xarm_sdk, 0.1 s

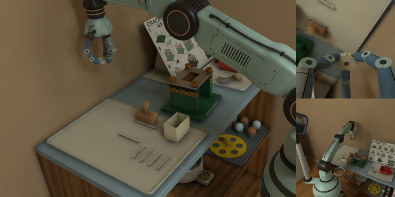R 609 -244 242, 0 0 -100, 91 -41 0, 31, tips 0 -22 146, 22 13 146, -20 12 146. Base. Camera 152 747 713, 26 -82 -52, -96 -25 -9
arm.set_servo_cartesian([609.0, -243.6, 242.1, -179.9, 0.3, 66.1])
arm.set_gripper_position(186)
arm.move_thumb(0.0, -21.6, 146.1)
arm.move_index(21.9, 12.7, 145.9)
arm.move_middle(-20.3, 12.3, 146.0)
base.move(0.0, 0.0, 0.0)

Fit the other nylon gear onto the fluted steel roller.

arm.set_servo_cartesian([609.0, -243.6, 241.9, -179.8, 0.3, 66.1])
arm.set_gripper_position(96)
arm.move_thumb(0.0, -7.8, 140.3)
arm.move_index(3.3, 2.0, 136.3)
arm.move_middle(-1.7, 3.6, 137.1)
base.move(-0.5, -1.1, 0.0)
